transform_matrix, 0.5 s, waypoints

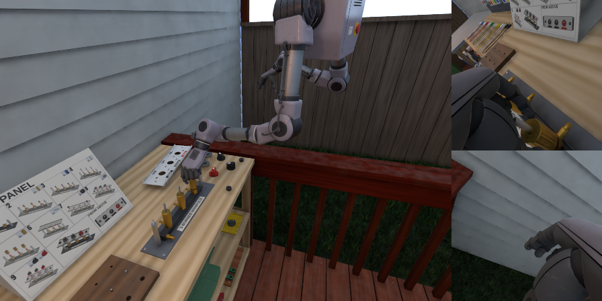R 399 -330 286, 0 0 -100, 100 0 0, 96, tips 15 -12 123, 26 105 124, 5 106 125, -16 106 122, -40 102 103. L 335 443 103, 0 1 -100, -4 -100 -1, 21, tips 14 -21 125, 23 -71 126, 5 -43 74, -11 -40 66, -27 -37 59. Base. Camera -270 991 686, 53 -69 -49, -81 -59 -4
right matrix: -0.003 1.000 -0.005 0.399 1.000 0.003 0.001 -0.330 0.001 -0.005 -1.000 0.286; gripper: 0.096; thumb: 0.015 -0.012 0.123; index: 0.026 0.105 0.124; middle: 0.005 0.106 0.125; ring: -0.016 0.106 0.122; little: -0.040 0.102 0.103
left matrix: 0.999 -0.038 0.001 0.335 -0.038 -0.999 0.005 0.443 0.001 -0.005 -1.000 0.103; gripper: 0.021; thumb: 0.014 -0.021 0.125; index: 0.023 -0.071 0.126; middle: 0.005 -0.043 0.074; ring: -0.011 -0.040 0.066; little: -0.027 -0.037 0.059
base: 0.000 0.000 0.000

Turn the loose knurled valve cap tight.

left matrix: 0.999 -0.048 0.001 0.335 -0.048 -0.999 0.005 0.442 0.001 -0.005 -1.000 0.102; gripper: 0.013; thumb: 0.015 -0.027 0.125; index: 0.023 -0.065 0.126; middle: 0.005 -0.044 0.074; little: -0.027 -0.038 0.059
